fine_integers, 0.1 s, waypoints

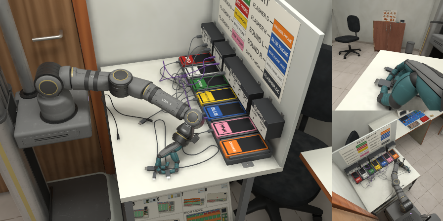R 420 -374 799, -10 -64 -77, -99 16 0, 6, tips 15 26 91, 15 52 92, 5 36 62. Base. Camera 255 -1139 1760, 16 74 -65, 97 -22 -1
41980,-37382,79886,16523,-19355,6027,563,1508,2601,9074,1489,5209,9172,518,3639,6218,0,0,0

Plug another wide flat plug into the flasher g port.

42020,-37413,79714,16579,-19374,5991,0,1606,4205,8205,1830,3637,8279,518,3637,5918,0,-102,-3
